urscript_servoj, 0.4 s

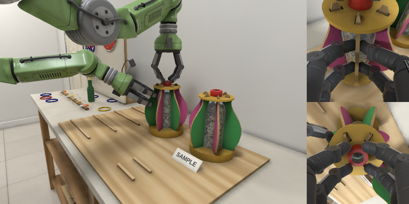R joints -2 52 1 61 115 153 162, 665 -174 961, 0 0 -100, 71 -70 0, 13, tips 19 -17 146, 18 13 145, -18 17 146, -18 -16 146. L joints -26 -7 48 54 36 -45 74, 624 -138 886, 63 -59 -50, -68 -73 0, 0, tips 18 6 145, 18 -8 146, -18 -8 146, -18 6 145. Torso joints 705. Base. Camera 117 -607 1066, 71 65 -27, 67 -74 1
servoj([-0.0416, 0.9148, 0.0231, 1.0678, 2.0106, 2.6770, 2.8313]) # right
rq_move(228) # right
set_thumb([0.019, -0.017, 0.146]) # right
set_index([0.018, 0.013, 0.145]) # right
set_middle([-0.018, 0.017, 0.146]) # right
set_ring([-0.018, -0.016, 0.146]) # right
servoj([-0.4541, -0.1214, 0.8448, 0.9356, 0.6231, -0.7835, 1.2872]) # left
rq_move(255) # left
set_thumb([0.018, 0.006, 0.145]) # left
set_index([0.018, -0.008, 0.146]) # left
set_middle([-0.018, -0.008, 0.146]) # left
set_ring([-0.018, 0.006, 0.145]) # left
set_torso([0.705])
set_base([0.000, 0.000, 0.0000])

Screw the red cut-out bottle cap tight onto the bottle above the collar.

servoj([-0.0405, 0.8993, 0.0567, 1.0490, 2.0185, 2.6690, 2.5804]) # right
rq_move(204) # right
set_thumb([0.019, -0.020, 0.147]) # right
set_index([0.018, 0.021, 0.147]) # right
set_middle([-0.018, 0.020, 0.146]) # right
set_ring([-0.018, -0.021, 0.147]) # right
servoj([-0.4544, -0.1226, 0.8463, 0.9358, 0.6217, -0.7854, 1.2903]) # left
set_thumb([0.017, -0.022, 0.126]) # left
set_index([0.019, 0.032, 0.115]) # left
set_middle([-0.017, 0.031, 0.119]) # left
set_ring([-0.017, -0.028, 0.122]) # left
set_base([0.000, 0.000, -0.0001])
